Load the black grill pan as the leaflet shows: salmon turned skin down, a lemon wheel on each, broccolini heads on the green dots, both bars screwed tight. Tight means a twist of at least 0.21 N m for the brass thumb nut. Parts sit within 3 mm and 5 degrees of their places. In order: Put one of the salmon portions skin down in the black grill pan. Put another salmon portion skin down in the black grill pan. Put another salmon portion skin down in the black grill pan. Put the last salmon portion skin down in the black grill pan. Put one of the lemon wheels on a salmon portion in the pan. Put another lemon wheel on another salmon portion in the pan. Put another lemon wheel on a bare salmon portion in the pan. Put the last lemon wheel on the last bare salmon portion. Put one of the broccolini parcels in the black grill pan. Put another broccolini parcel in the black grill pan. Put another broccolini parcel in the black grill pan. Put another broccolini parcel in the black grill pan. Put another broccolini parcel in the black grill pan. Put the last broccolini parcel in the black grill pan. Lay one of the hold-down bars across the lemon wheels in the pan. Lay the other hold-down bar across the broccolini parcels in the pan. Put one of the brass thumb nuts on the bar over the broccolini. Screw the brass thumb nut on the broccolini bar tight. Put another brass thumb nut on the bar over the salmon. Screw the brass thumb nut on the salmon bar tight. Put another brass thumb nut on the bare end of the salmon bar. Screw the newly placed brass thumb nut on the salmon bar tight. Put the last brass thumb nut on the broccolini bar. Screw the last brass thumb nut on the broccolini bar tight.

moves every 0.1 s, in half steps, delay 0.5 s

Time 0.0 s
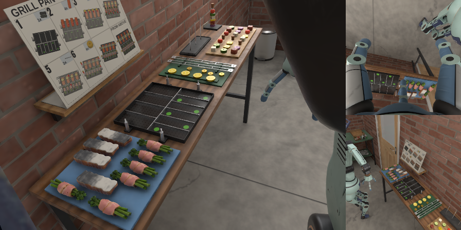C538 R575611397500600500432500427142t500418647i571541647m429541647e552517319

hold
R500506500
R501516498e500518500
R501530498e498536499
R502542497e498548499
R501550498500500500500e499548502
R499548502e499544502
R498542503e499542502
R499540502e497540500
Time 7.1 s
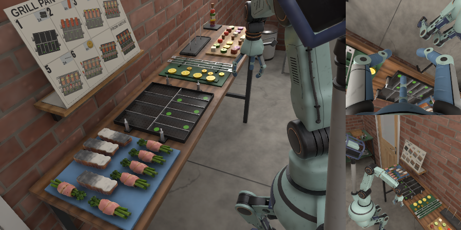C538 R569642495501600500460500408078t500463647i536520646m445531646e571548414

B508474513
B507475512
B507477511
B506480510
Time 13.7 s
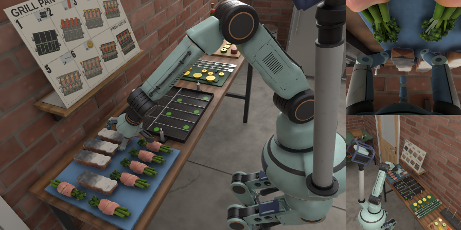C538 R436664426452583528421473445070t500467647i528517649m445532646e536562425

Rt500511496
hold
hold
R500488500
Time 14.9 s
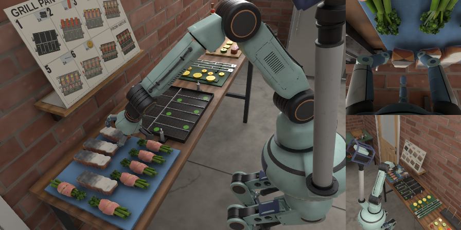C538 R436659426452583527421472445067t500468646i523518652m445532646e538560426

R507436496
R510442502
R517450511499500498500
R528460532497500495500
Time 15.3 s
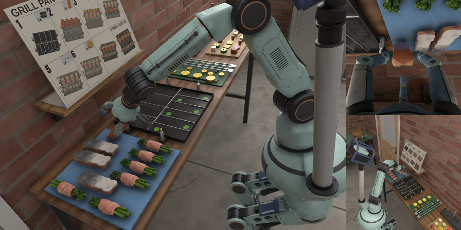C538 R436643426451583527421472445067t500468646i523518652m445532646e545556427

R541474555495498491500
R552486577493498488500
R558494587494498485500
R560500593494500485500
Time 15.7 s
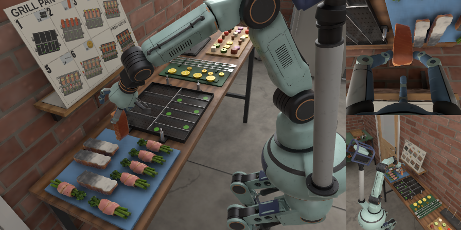C538 R438630426452583527421472445067t500468646i523518652m445532646e551553428

R558504592493500486500
R558504592493500486500
R558502592493498486500
R560504593494498485500
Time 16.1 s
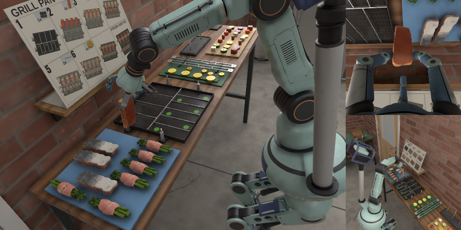C538 R448625440458588523420476445067t500468646i523518652m445532646e560549433

R559504591494500485500
R559504591494500485500
R559504593493498486500
R558504592493498486500
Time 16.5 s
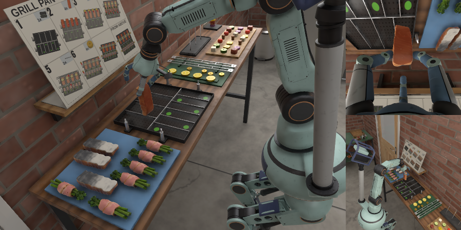C538 R459626457465592518418480446067t500468646i523518652m445532646e565547435

R558506592494500485500
R552508586494500485500
R546512575495500487500
R531520554495500487500
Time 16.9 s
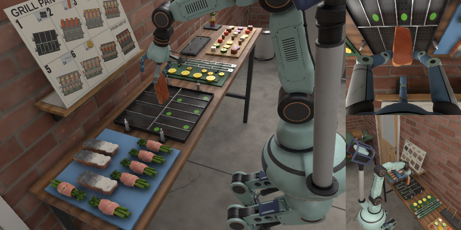C538 R474627479476596512417486446067t500469646i523518652m445532646e566547438

R515524533496500488500
R504526516496500488500
R501522506497500490500
R498512501
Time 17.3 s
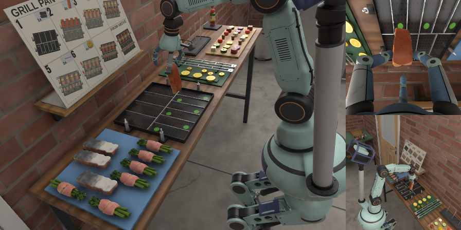C538 R486629499486599506416491446067t500469646i523518652m445532646e562549444

hold
hold
hold
R501506502494494501500
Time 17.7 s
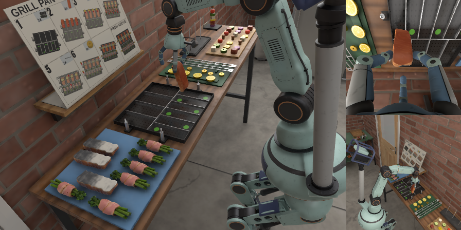C538 R489634505494600503416496446067t500469646i523518652m445532646e557552448

R500512504490490503500
R493516508489488506500
R485516510489488506500
R474514516
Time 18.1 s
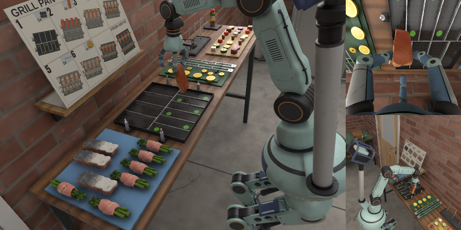C538 R489635505495600503416497446067t500469646i523518652m445532646e557552449

R461512521498496501500
R453512523503498505500
R451516526507500512500
R451520526511500521500
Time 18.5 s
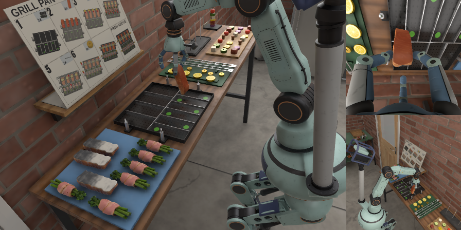C538 R488638506493600495420491441067t500469646i523518652m445532646e555554452

R450524524514498527500
R453530523514498527500
R457538521511500526500
R459544522509500522500
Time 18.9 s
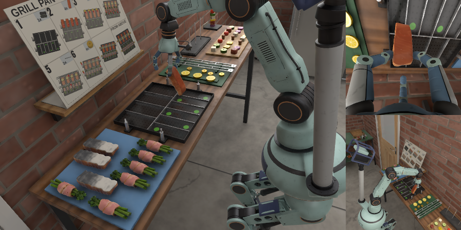C538 R481640510491599494422489438067t500469646i523519652m445532646e550558457

R463544520508500516500
R468544517505500509500
R473544512
R480536509
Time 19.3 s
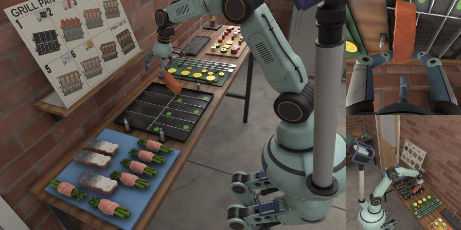C538 R469647516473596503425481436067t500469646i523519652m445532646e547560459

R488526507
R496512505501500502500
hold
R500500500
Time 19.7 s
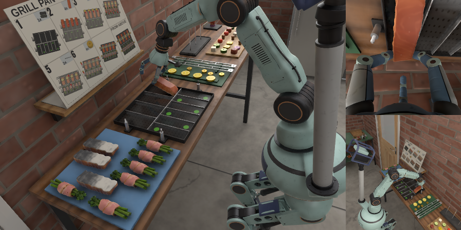C538 R461656520464593507427477435067t500469646i523519652m445532646e543565463

hold
hold
R496506502500498500500
R492512502
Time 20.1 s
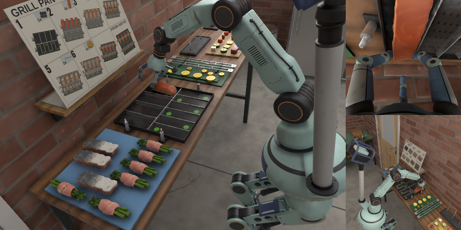C538 R459661521463593507428476435067t500469646i523518652m445532646e541567464

R492516502
R496516502
R498510501
hold
hold
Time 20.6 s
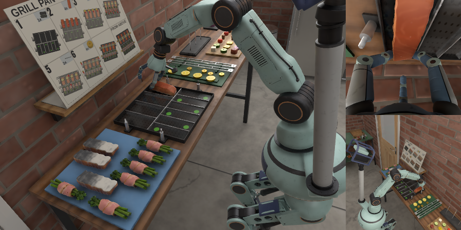C538 R458662521463593507428476435067t500469646i523518652m445532646e540568465

Rt500493500i511506500
Rt500490500i513507499
Rt500487500i513506499
Rt500496500i508503498
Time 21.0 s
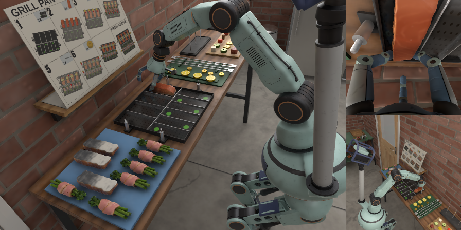C538 R457664522463593507428476435067t500469646i523519652m445532646e539569465

Rt500501501i507502499
Rt500506502i506501500
Rt500509501i503500501
Rt500505500i501498502
